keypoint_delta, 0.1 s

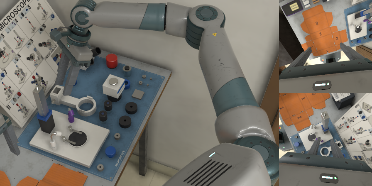R -238 997 863, -33 90 -28, -55 6 84, 44. L -343 877 495, 0 100 0, 55 0 84, 128. Base. Camera 1969, 0 77 64, 100 0 0

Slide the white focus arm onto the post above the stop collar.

R515512509486504515510505527 L500500500 B500500500
